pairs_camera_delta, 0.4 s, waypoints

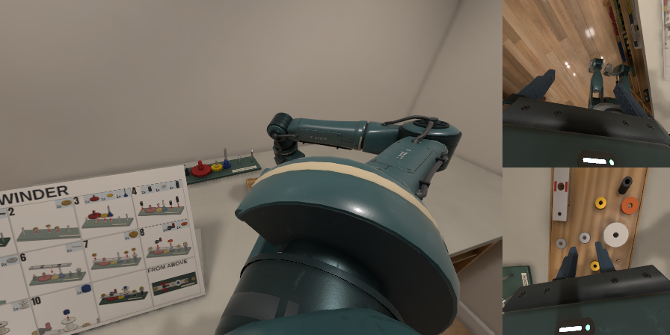R 152 25 666, 34 65 68, 46 51 -73, 34. L -374 263 -114, 0 83 56, 41 -51 75, 110. Base. Head -66 34. Camera 492, 0 -83 -56

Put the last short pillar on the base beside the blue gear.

R: position x=+154 y=+43 z=-21 rotation rx=+0.6 ry=+14.4 rz=+7.6 | L: position x=+0 y=+0 z=+0
